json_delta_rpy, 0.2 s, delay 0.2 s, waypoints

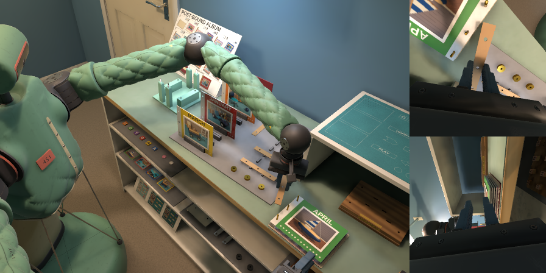R 1021 -180 869, 59 81 0, 13 -9 -99, 22. L 936 55 893, 0 1 -100, -98 18 0, 19. Base. Camera 822 -704 1758, -14 73 -67, 98 20 1

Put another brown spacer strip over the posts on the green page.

{"right": {"position": {"x": 0.4, "y": 0.9, "z": 0.6}, "rotation": {"roll": 0.4, "pitch": -0.1, "yaw": 0.4}}, "left": {"position": {"x": 30.0, "y": -51.1, "z": 0.9}, "rotation": {"roll": -0.1, "pitch": -0.2, "yaw": -17.4}, "grip": 0.00}}
